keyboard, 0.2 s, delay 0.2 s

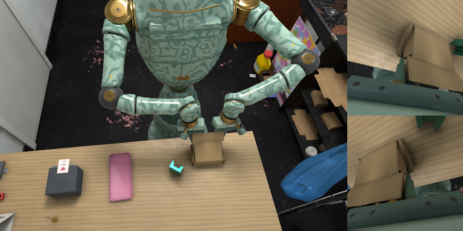R 96 967 423, 19 95 -25, -98 21 4, 4. L 210 965 434, -14 95 -27, -95 -21 -23, 4. Base. Camera 1046, 0 87 49, 100 0 0

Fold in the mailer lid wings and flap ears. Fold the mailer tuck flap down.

R> f11 w3 i1 x1 L> a1 f10 w3 i1 z15
